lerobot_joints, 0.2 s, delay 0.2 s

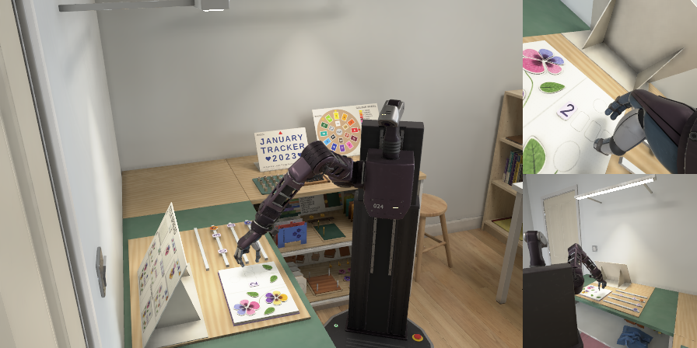R joints 125 9 134 116 -47 -23 -97, 394 -459 872, 1 9 -100, 50 -86 -7, 41, tips 13 13 105, 20 66 106, 5 66 106, -8 34 55, -18 33 50. Torso joints 593. Base. Camera 1783 -24 1819, -89 -24 -39, -25 97 -3
{"j1.pos": 125.2, "j2.pos": 9.3, "j3.pos": 133.5, "j4.pos": 115.5, "j5.pos": -47.5, "j6.pos": -23.4, "j7.pos": -96.7, "grip.pos": 51, "thumb_x.pos": 12.7, "thumb_y.pos": 12.6, "thumb_z.pos": 104.5, "index_x.pos": 19.7, "index_y.pos": 66.1, "index_z.pos": 105.5, "middle_x.pos": 5.4, "middle_y.pos": 66.5, "middle_z.pos": 105.5, "ring_x.pos": -8.5, "ring_y.pos": 33.7, "ring_z.pos": 55.2, "little_x.pos": -17.6, "little_y.pos": 33.0, "little_z.pos": 49.5, "t1.pos": 593.1, "forward.pos": 0.0, "left.pos": 0.0, "turn_left.pos": 0.0}

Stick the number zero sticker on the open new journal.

{"j1.pos": 121.6, "j2.pos": 23.2, "j3.pos": 121.7, "j4.pos": 112.7, "j5.pos": -48.8, "j6.pos": -38.3, "j7.pos": -105.4, "grip.pos": 50, "thumb_x.pos": 12.6, "thumb_y.pos": 12.9, "thumb_z.pos": 104.5, "index_x.pos": 19.7, "index_y.pos": 66.3, "index_z.pos": 105.5, "middle_x.pos": 5.4, "middle_y.pos": 66.6, "middle_z.pos": 105.5, "ring_x.pos": -8.5, "ring_y.pos": 33.8, "ring_z.pos": 54.6, "little_x.pos": -17.3, "little_y.pos": 33.0, "little_z.pos": 49.6, "t1.pos": 593.6, "forward.pos": 0.0, "left.pos": 0.0, "turn_left.pos": 0.0}
